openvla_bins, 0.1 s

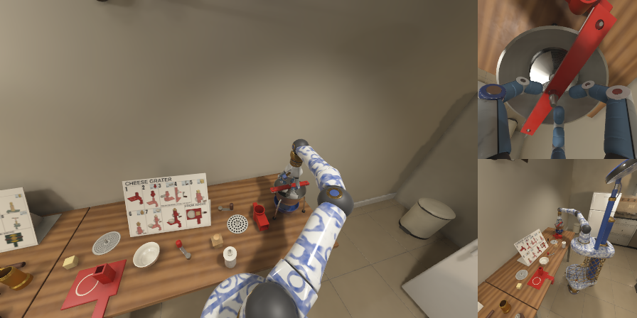R 285 147 898, -2 82 57, -26 -56 79, 41, tips 0 -33 133, 21 16 131, -21 15 131. Base. Camera 823, 0 -82 -57

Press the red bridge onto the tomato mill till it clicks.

130 128 125 127 129 126 86 128 128 128 128 128 128 127 128 128 128 128 128
